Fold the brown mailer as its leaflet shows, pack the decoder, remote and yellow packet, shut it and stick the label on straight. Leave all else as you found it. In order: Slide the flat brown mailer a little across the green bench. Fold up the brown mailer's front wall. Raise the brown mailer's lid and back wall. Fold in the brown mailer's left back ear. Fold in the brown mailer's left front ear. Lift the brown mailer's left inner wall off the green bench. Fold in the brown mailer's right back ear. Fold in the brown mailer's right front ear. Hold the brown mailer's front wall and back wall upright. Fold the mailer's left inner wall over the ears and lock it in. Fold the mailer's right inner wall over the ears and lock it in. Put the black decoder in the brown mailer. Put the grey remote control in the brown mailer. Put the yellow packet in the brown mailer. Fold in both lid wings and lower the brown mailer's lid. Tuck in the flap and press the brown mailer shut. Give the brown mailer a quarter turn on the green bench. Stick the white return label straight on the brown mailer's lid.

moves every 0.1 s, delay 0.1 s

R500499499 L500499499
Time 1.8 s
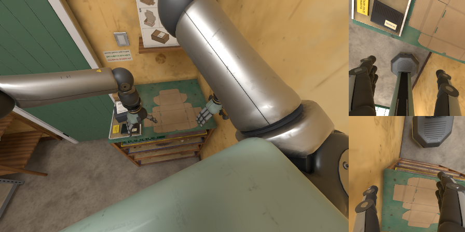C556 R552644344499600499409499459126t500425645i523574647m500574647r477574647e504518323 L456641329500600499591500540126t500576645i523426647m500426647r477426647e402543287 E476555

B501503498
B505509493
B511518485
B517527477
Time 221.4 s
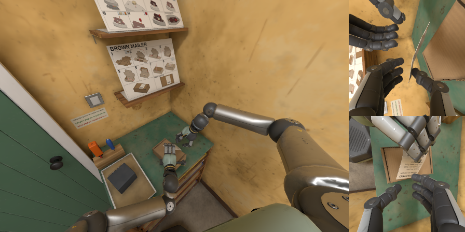C542 R513660366461592509437466570022t500479645i523519646m500519646r477519646e600582318 L489664356491520598480596479017t500519645i523485646m500484646r477484647e430632259 E484541

hold
hold
hold
Lt500501500
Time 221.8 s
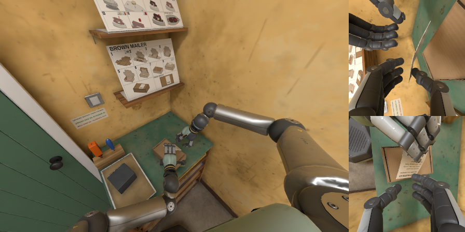C542 R513660366461592509437466570022t500479645i523519646m500519646r477519646e599582318 L489664356490520597480596478017t500519645i523485646m500484646r477484647e431632259 E484541

hold
L500498499
R499498499e499503502 Le498504502
Re499506502 Le497509503
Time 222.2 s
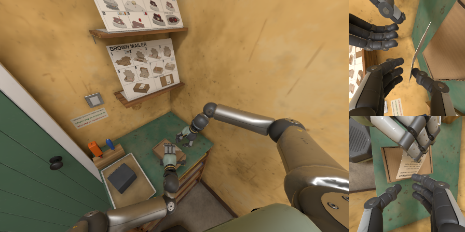C542 R512659366461592509437466570022t500479645i523519646m500519646r477519646e599581318 L489663356490520597480596478017t500520645i523485646m500484646r477484647e430632259 E484541

Re500509502 Le496512504
Re500510502 Le496513505
Re500511502 Le496515505
Re499511503 Le497515505
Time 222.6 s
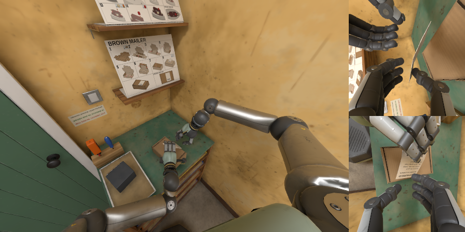C542 R513652366461592509437466570022t500479645i523519646m500519646r477519646e600578318 L489656356490520597480596478018t500520645i523485646m500484646r477484647e429631260 E484541

Re499511503 Le497515505
R500499498e499510503 Le498513504
Re499509502 Le499511503
Re498506502 L499499499e499508503
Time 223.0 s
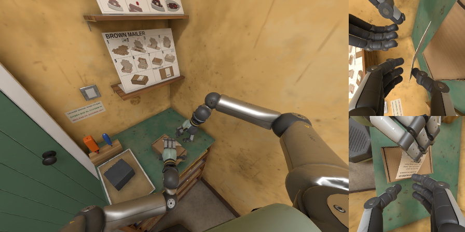C542 R513645366461592509437466570022t500479645i523519646m500519646r477519646e601576319 L489649356490520597480596478018t500520645i523485646m500484646r477484647e428630262 E484541

R499500499
hold
hold
hold
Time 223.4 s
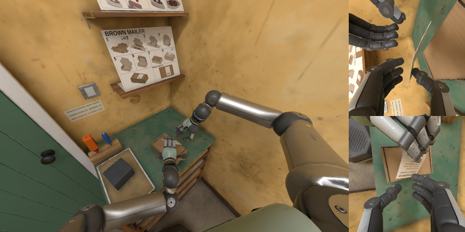C542 R513644366461592509437466570022t500479645i523519646m500519646r477519646e601575319 L489647357490520597480596478018t500520645i523485646m500484646r477484647e428630262 E484541

hold
Lt500499500
R499500499 L500500498501500501500
R495504501499500500500 L500504499503498503500e511506494
R490509504498500501500 L500509500506495505500e523511488
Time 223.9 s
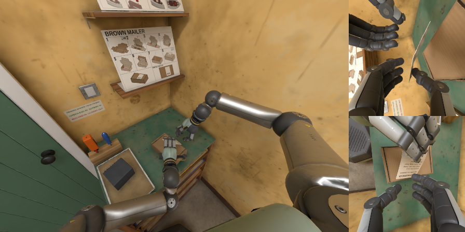C542 R512645366461592509437467570022t500479645i523519646m500519646r477519646e600575320 L489648357488518598479596480017t500519645i523485646m500484646r477484647e430631261 E484541

R485515507497500503500 L500511500507494507500e529511486
R482519510496500504500 L499511500507494507500e530509486
R482519509496500503500 L499512500506494506500t500501500e528506489
R483517508498500502500 L499511499505495505500e525504492
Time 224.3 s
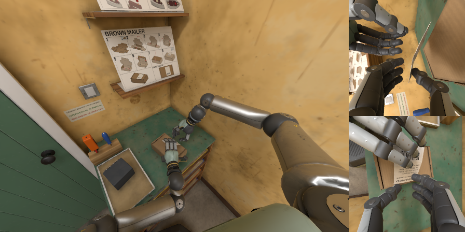C542 R504653371457590503438468572022t500479645i523519646m500519646r477519646e592580323 L489654357477505597470595488017t500519645i523485646m500484646r477484647e442635255 E484541

R487514506499500502500 L499509498503497503500e517503494
R489513504 L500509498501499502500e510503494
R490512503 L499509497497500503500e504503494
R490512503 L497509496494500505500e500502493
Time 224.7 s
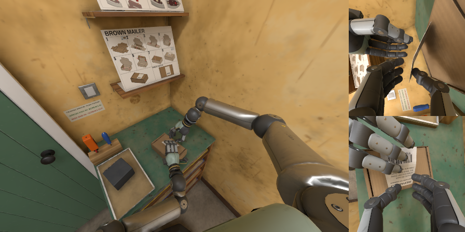C542 R499659373455589502439468572022t500479645i523519646m500519646r477519646e586583324 L489658357475505597465593486018t500520645i523485646m500484646r477484647e446636252 E484541

R491512504 L496509496493500507500e500503492
R491512503 L497509496493500507500e502504490
R495512501 L498505497495500504500e503503492
R498511500 Le503502494
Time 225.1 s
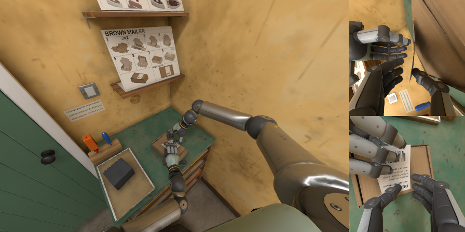C542 R497665375455590502439468572022t500479645i523519646m500519646r477519646e582585325 L488662356475512596458588478018t500520645i523485646m500484646r477484647e447638248 E484541

R500510499 L500499500
R500508498 Le504501497
R499508499
R499509499t500499500
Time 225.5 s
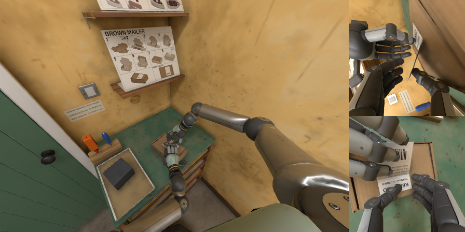C542 R497668375455589502439468572020t500481644i523519646m500519646r477519646e581587325 L488662356475512596458588478018t500520645i523485646m500484646r477484647e448638247 E484541

Lt500499499
R499506500t500496501 L499499500t500498499
R499499500t500495502
R498493499t500494503 Lt500498499
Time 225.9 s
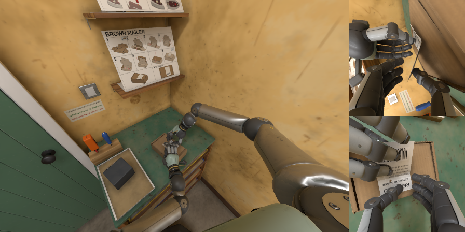C542 R497668375456590502439468572019t500482643i523519646m500519646r477519646e581587326 L488662357475512596458588478018t500520645i523485646m500484646r477484647e448638247 E484541

R496492496t500494503
R495494493t500497501 Lt500499500
R494496491t500501500
R494498491
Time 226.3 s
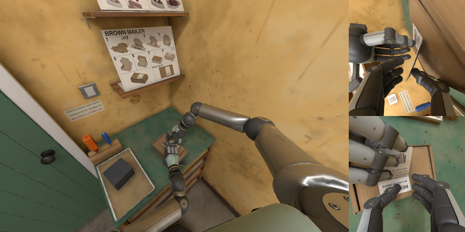C542 R495666373455589502439468572023t500478646i523519646m500519646r477519646e582586325 L488662356475512596458588478017t500519645i523485646m500484646r477484647e448638247 E484541

R496503494
R498507498
R499508499
R499509499
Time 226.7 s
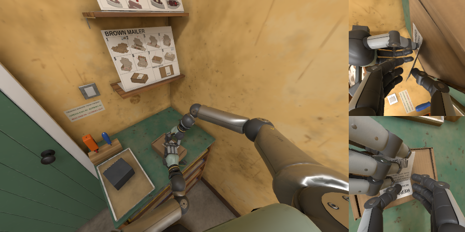C542 R494668372455589502439468572020t500481644i523519646m500519646r477519646e581588325 L488662356475512596458588478017t500519645i523485646m500484646r477484647e448638247 E484541

hold
Rt500497501 Lt500499500
R499507500
Rt500493502
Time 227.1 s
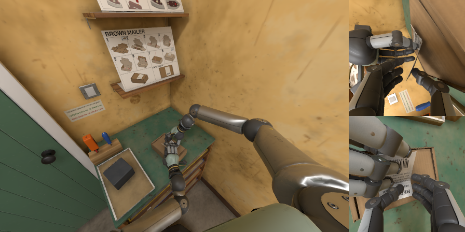C542 R494669372455589502439468572017t500484643i523519646m500519646r477519646e581588325 L488662357475512596458588478017t500519645i523485646m500484646r477484647e448638247 E484541

Rt500492503
Rt500491503
Rt500490504
Rt500489504
Rt500488504 L498500500
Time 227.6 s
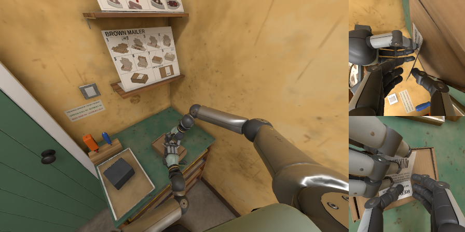C542 R494668373455589502439468572018t500484643i523519646m500519646r477519646e581588325 L488662357475512596458588478017t500519645i523485646m500484646r477484647e448638247 E484541

Rt500487504
Rt500487505 Lt500501500
Rt500486505
Rt500486505
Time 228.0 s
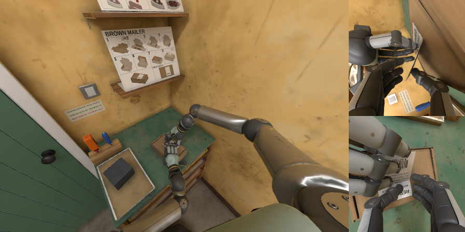C542 R494668373455589502439467572019t500483644i523519646m500519646r477519646e581588325 L488662357475512596458588478016t500519645i523485646m500484646r477484647e448638247 E484541

Rt500485504
Rt500485504
L499500499t500500501e501502496
Rt500484504 Lt500499500e502502493
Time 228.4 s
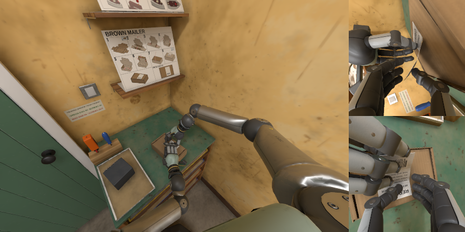C542 R494668373455589502439467572020t500482644i523519646m500519646r477519646e581588325 L488662357475512596458588478017t500519645i523485646m500484646r477484647e448638247 E484541

L499499498t500498500
Rt500484504 L499499498500500501500e502501496
Rt500483504 Le501501497
L499500499
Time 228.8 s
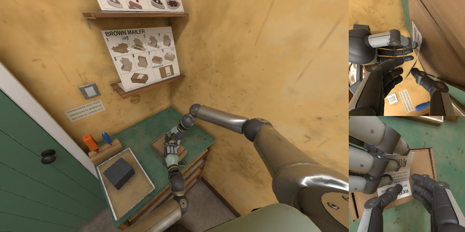C542 R494668373455589503439467572020t500481644i523519646m500519646r477519646e581588325 L488662356474512596457588478016t500518645i523485646m500484646r477484647e449639245 E484541

L498499499499500500500
Rt500482504
L498500499
hold
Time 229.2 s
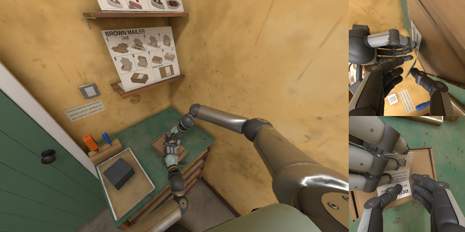C542 R494668373455589503439467572021t500481644i523519646m500519646r477519646e581588325 L487662356475512596457588477016t500518645i523485646m500484646r477484647e448639244 E484541

L499500498
L499500498500500501500
hold
L498499499
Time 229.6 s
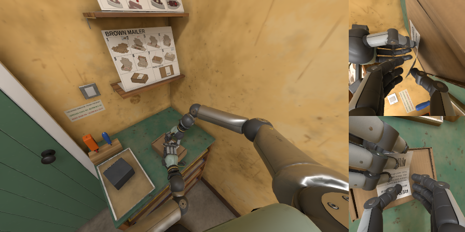C542 R494668373455589503439467572021t500480644i523519646m500519646r477519646e581588325 L487662356474512596457587477016t500518645i523485646m500484646r477484647e448639244 E484541

L498499499499500500500
Rt500483504
L499500498
hold
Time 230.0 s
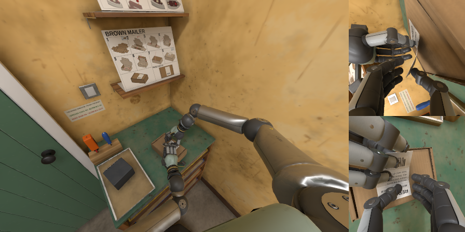C542 R494668373455589503439467572021t500480644i523519646m500519646r477519646e581588325 L487662356474513596456587476016t500518645i523485646m500484646r477484647e448639244 E484541

L499500498
L498500499500500501500
L498500499
hold
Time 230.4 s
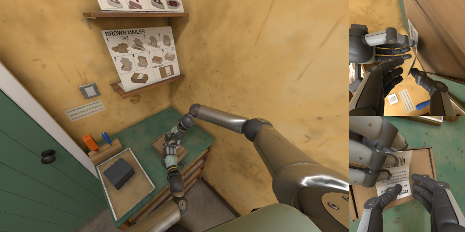C542 R494668373455589503439467572021t500480644i523519646m500519646r477519646e581588325 L486662355474513596456586476016t500518645i523485646m500484646r477484647e447639244 E484541

L499499498499500500500
hold
L498500499
Rt500484504 L498500499
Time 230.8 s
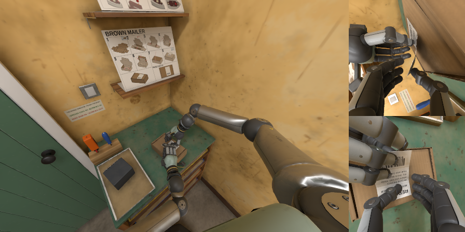C542 R494668373455589503439467572021t500480644i523519646m500519646r477519646e581588325 L486662355474514596456586476016t500518645i523485646m500484646r477484647e447640243 E484541

hold
hold
hold
L498499497498500502500
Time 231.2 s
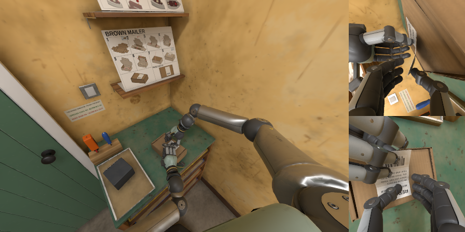C542 R494668373455589503439467572021t500481644i523519646m500519646r477519646e581588325 L485662355474514596455586475016t500518645i523485646m500484646r477484647e446640243 E484541

L496499495497500503500e498502494
L495499495497500503500e499503491
L496499496497500503500e500502492
L498499497
